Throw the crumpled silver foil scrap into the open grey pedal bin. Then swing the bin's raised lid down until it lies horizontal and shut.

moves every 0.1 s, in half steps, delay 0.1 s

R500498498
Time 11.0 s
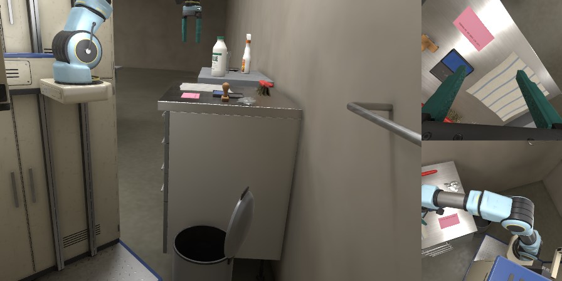C518 R478505616500600500430499571080e430428542

R513502493500498500500
R533508485502494500500
R556518472502488498500
R575522464502484498500
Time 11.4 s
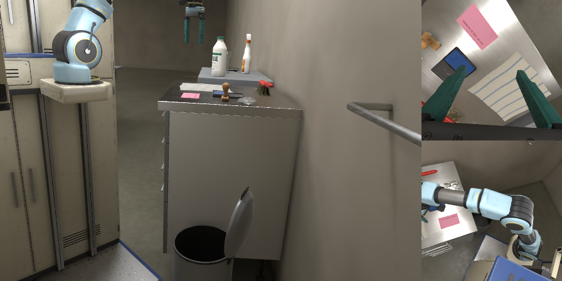C518 R483507614500600501428499569080e432428541

R584526460502482498500
R586526459504482498500
R586526459504482498500
R584530460502484498500
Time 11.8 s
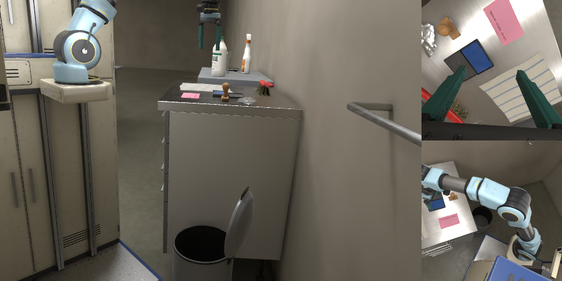C518 R501512605501600503419499559080e440431539

R582534458502484498500
R582538456502484498500
R576542458502488498500
R574548458502490498500
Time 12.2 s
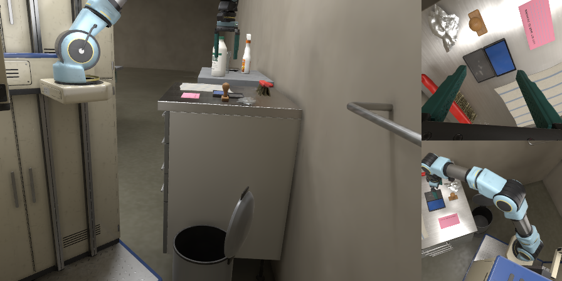C518 R519520596502600504413499549080e450436537

R568556457502490498500
R562562456502492498500
R558564456502494498500
R558568456
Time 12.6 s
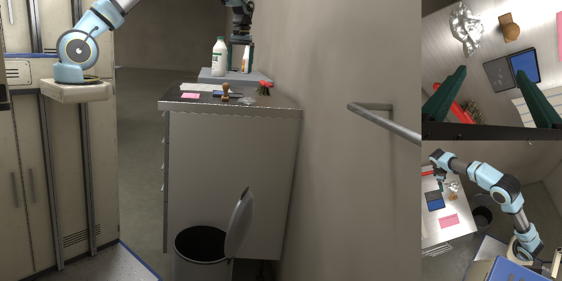C518 R534533587502600506410500543080e461443535

R547560463502498500500
R533546471500498500500
R520526482500498498500
R507508493
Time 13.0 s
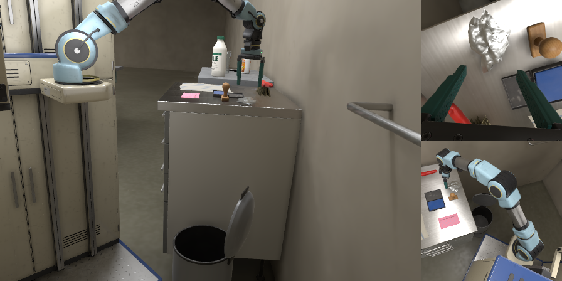C518 R544546579502600506409500541080e470452533

hold
R500498500
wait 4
R498496500
hold
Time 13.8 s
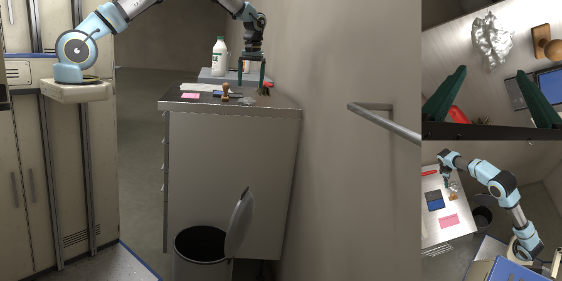C518 R544546579503600506409500541080e470452533

hold
R498504500
R502528502
R505552506
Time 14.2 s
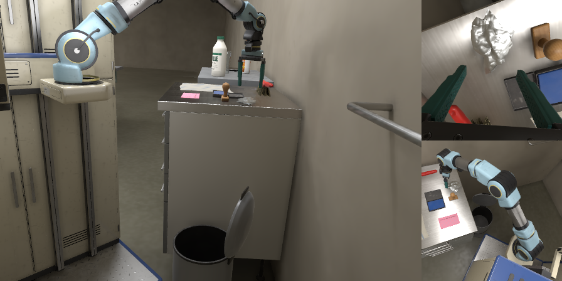C518 R544546579503600506409500541080e470452533

R504558504
R500546498
R495534492
R493522489
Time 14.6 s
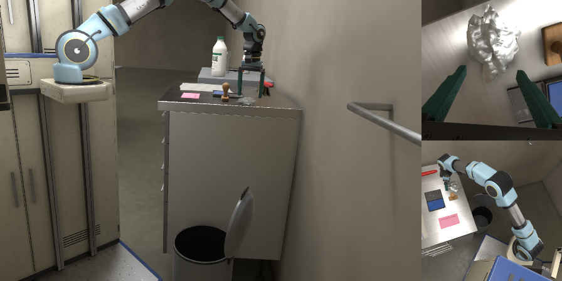C518 R545558580503600506409500541080e473457534

R492512483
R490506479
R490502481
R492500485
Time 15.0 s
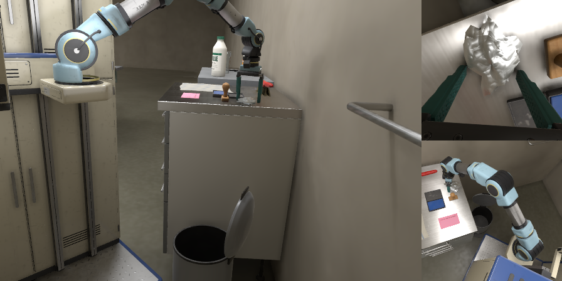C518 R543561577503600506409500541080e473456533

hold
hold
hold
R500498498500500500497
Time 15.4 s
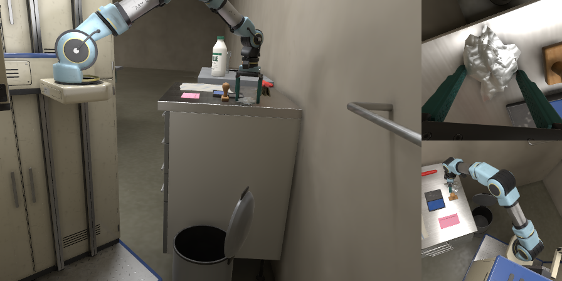C518 R542561575503600506409500541080e473455531

hold
R500498500500500500497
R498498500
hold
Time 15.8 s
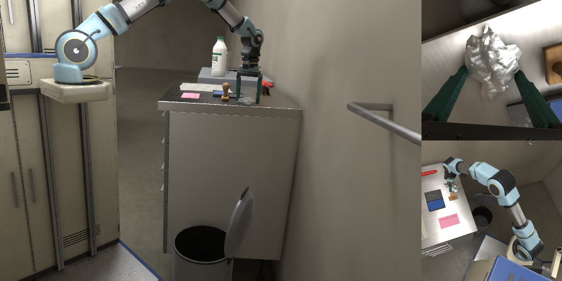C518 R542561575503600506409500541074e473455531

hold
R500490500500500500497
R500476500500500500496
R500458498500500500509
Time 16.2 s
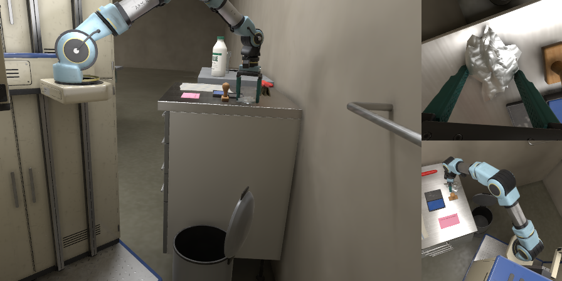C518 R542560575503600506409500541073e473454531

R498442496500500500497
R495430486500500500496
R491424471
R490432463500500500497
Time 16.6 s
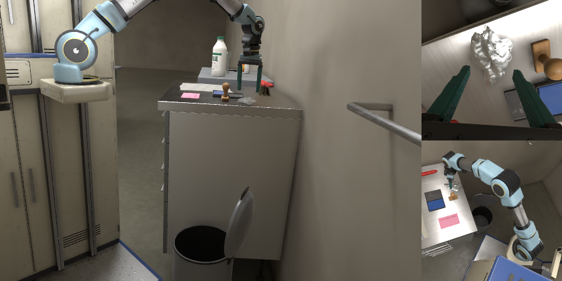C518 R542547573503600506409500541068e469449529

R494464477
R497490494500500500497
hold
R498498500500500500497
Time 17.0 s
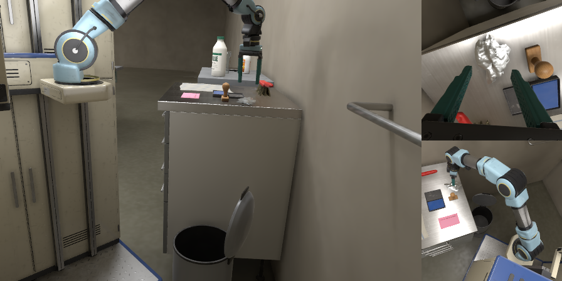C518 R541541569503600506409500541062e465444526

hold
R500498500500500500497
hold
R500498498500500500497
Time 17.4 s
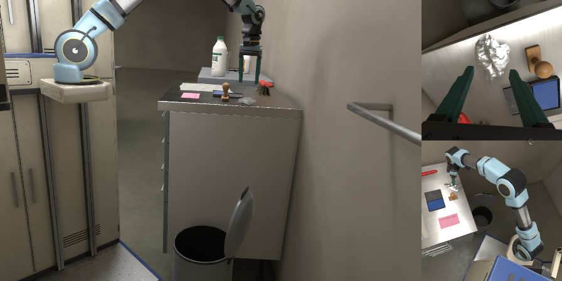C518 R541541569503600506409500541056e465444526

hold
R498498498500500500497
hold
R500498500500500500497
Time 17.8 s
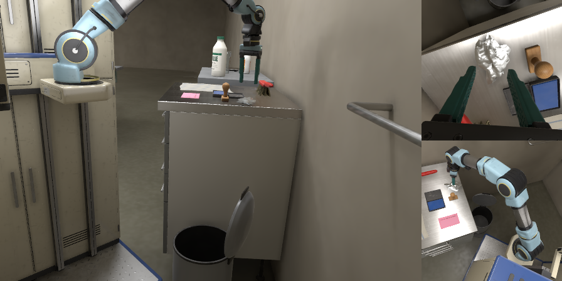C518 R541541569503600506409500541050e465444526

hold
R498500500500500500497
hold
R500498500500500500497
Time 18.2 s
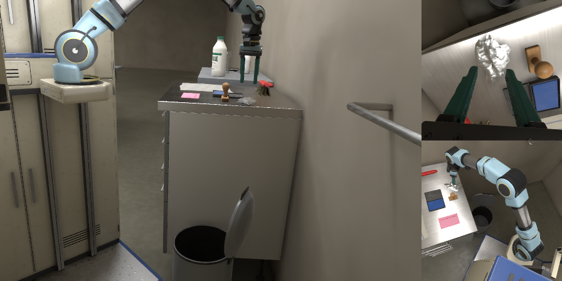C518 R541541569503600506409500541044e465444526

hold
R498498498500500500497
R498498498
R500498500500500500497
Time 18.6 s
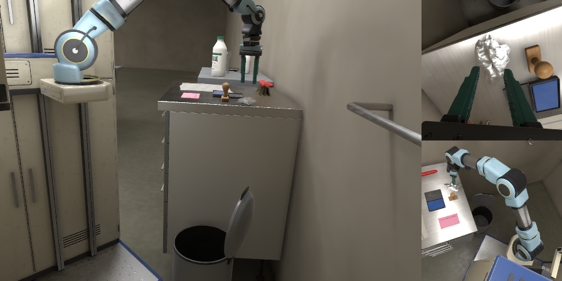C518 R541541569503600506409500541038e465444526

hold
R498498500500500500497
R498498498
R498498498500500500497
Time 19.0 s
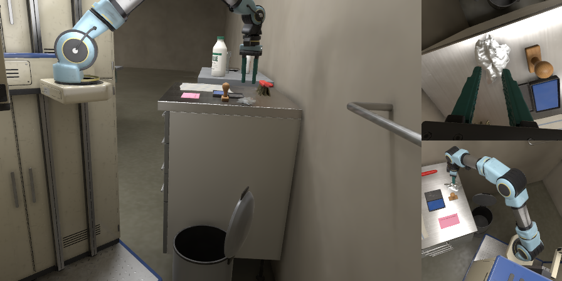C518 R541541569503600506409500541032e465444526

hold
R500498500500500500497
hold
R500500500500500498497
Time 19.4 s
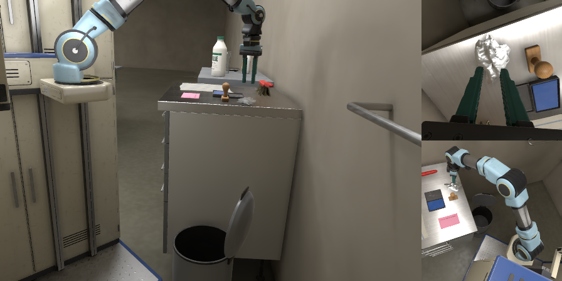C518 R541541569503600506409500541026e465444526

hold
R498498500500500500497
hold
R500498498500500500497
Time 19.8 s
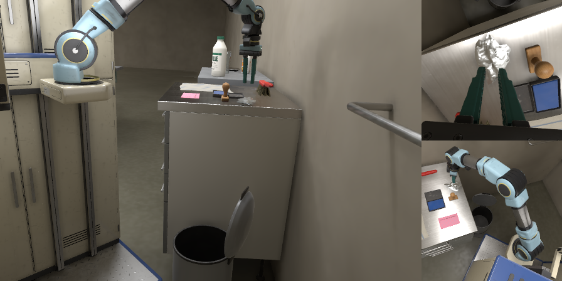C518 R541541569503600506409500541020e465444526

R500498498
R498498500500500500497
R498498500
R498498500500500500497
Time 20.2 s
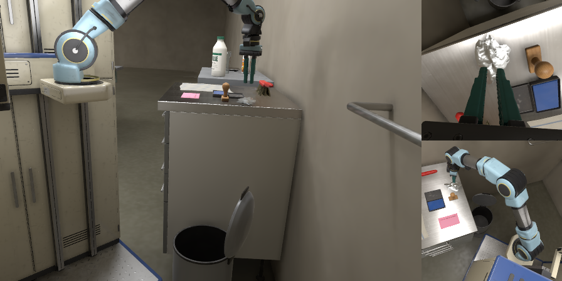C518 R541541569503600506409500541014e465444526

R500498498
R500498498502500500497
hold
R498498500500500500497
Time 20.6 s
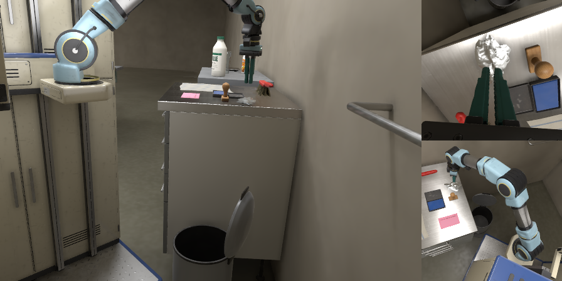C518 R541541569503600507409500541007e465444526

hold
R500498500500500500540
R502502504500500500540
R503506510500500500540
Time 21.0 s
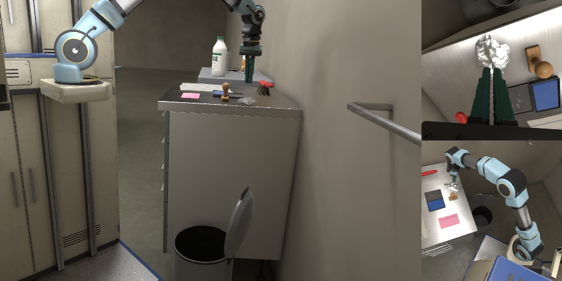C518 R541541569503600506409500541013e466445526

R506512520500500500540
R509516525500498500540
R511520529500498500540
R511520529500500500540
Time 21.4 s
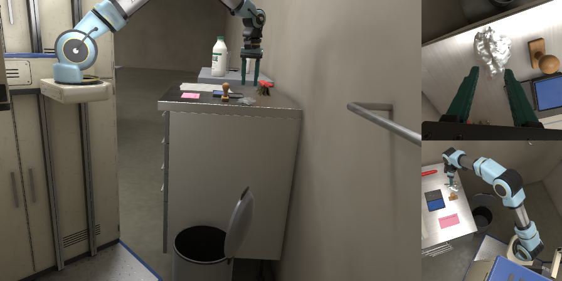C518 R543544574503600506408500540045e468447528

R511522527
R508524523
R506530516
R503534506
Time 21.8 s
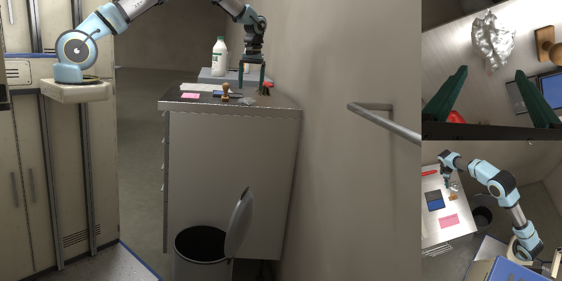C518 R545549579502600506409500540080e471453532

R500536500
R500538498
R497534494
R493528491
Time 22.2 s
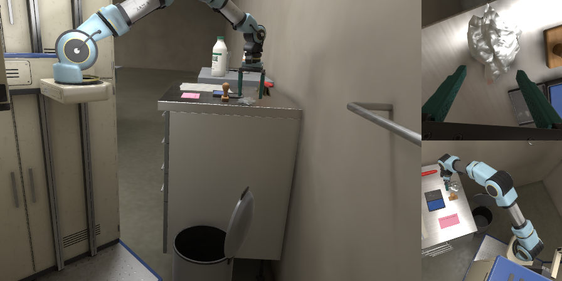C518 R545558579503600506409500541080e473457534

R490518483
R490508477
R489502475
R490500477
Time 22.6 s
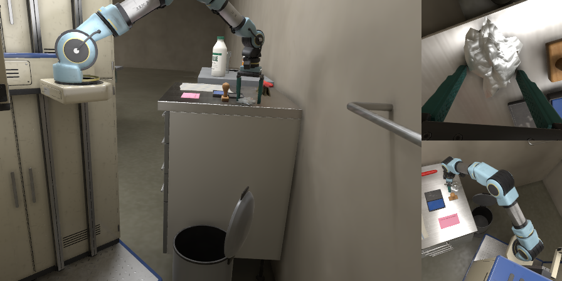C518 R543561576503600506409500541080e474456532

R490500481500498500500
R492500485
hold
hold
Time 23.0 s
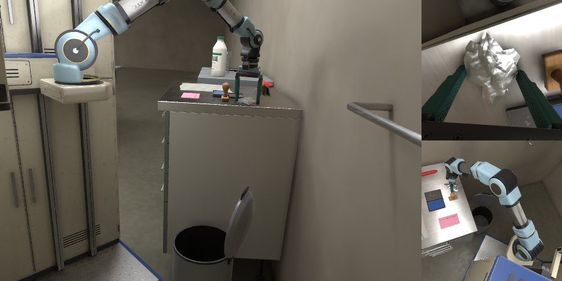C518 R542561572503600507408500540080e473454530

hold
R498500498500500500497
hold
hold
R500500500500500500497
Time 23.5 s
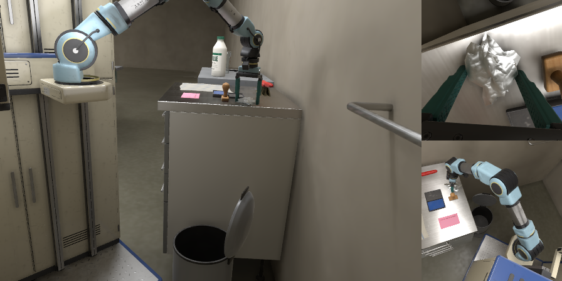C518 R542561572503600507408500540077e472453529

hold
hold
R500494500
R500480500
R500462500
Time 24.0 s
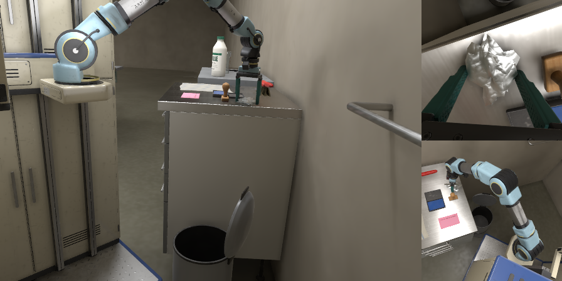C518 R542561572503600507408500540075e472453529

R498448498
R495436492
R494426477
R490426463
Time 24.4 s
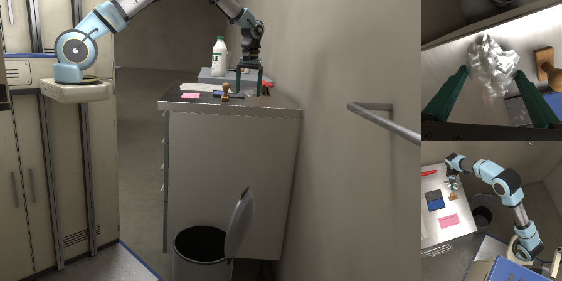C518 R541551571503600507408500540075e469449528

R488440461
R491458471
R494480484
hold
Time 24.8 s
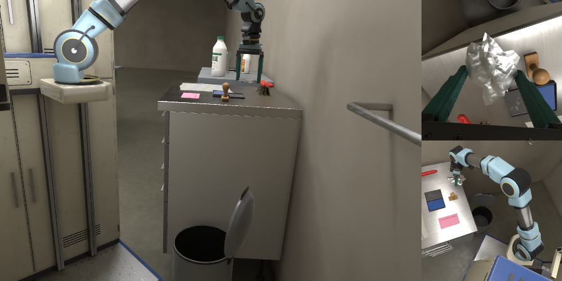C518 R539538564503600507408500540075e463442522

hold
R486498481500500498500
R472496457
R459492434502500496500
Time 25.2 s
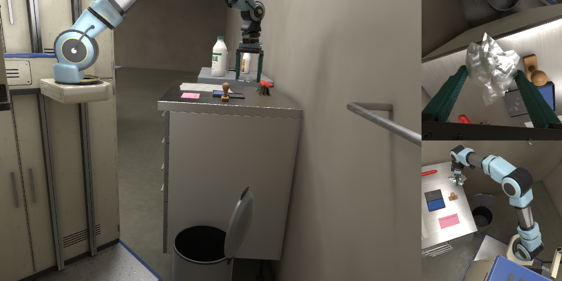C518 R538538562503600507408500540075e462440521

R450494421503500494500
R445492415503500494500
R443494413504500496500
R443494413504500496500
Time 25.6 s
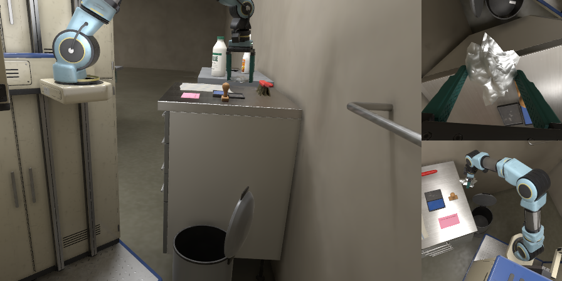C518 R527537544508599509409504540075e447428509

R443494411501500494500
R443498413501502494500
R445504415504502496500
R448520417504500496500
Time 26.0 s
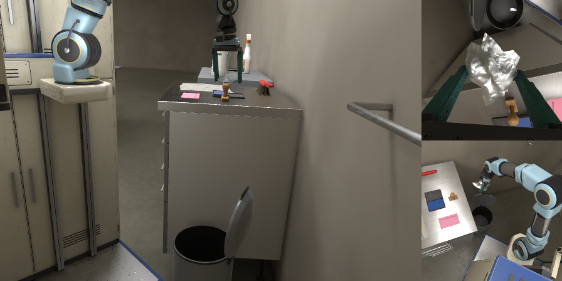C518 R516536527512599511409507541075e437422504

R450538423503500494500
R458560438503500494500
R467578453503500494500
R479592474504500496500
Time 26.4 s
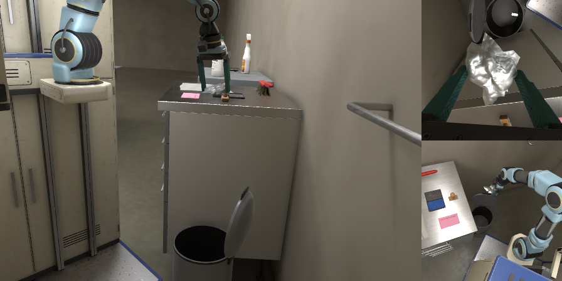C518 R505545511517598514410510542075e431420497

R489598487502500496500
R496602498502500496500
R498602504502500496500
R501600506502502496500
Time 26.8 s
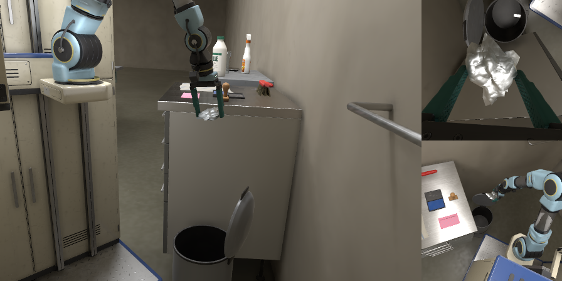C518 R503569507521597516410512542075e450430488

R499602506504502496500
R499602506504500496500
R501600506502500496500
R501602506502500496500e575596464
